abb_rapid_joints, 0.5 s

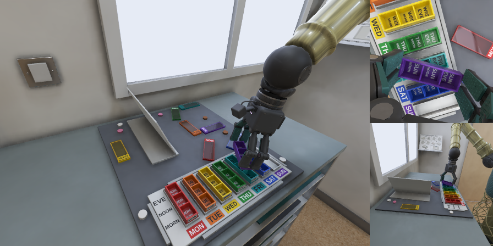R joints 147 36 28 135 -73 -40 31, 549 -168 81, 13 11 -99, 63 -78 0, 95. Torso joints 625. Base. Camera 447 229 398, 52 -67 -53, -77 -64 4
MoveAbsJ [146.7,36.2,27.8,135.1,-73.4,-40.3,31.1], vmax, fine, tool0;
g_MoveTo 95.3;
Set_torso [624.8];
Set_base [0.0,0.0,0.0];

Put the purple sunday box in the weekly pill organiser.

MoveAbsJ [149.0,52.7,22.3,137.4,-75.0,-48.8,-11.6], vmax, fine, tool0;
g_MoveTo 86.4;
Set_base [0.1,0.0,0.0];
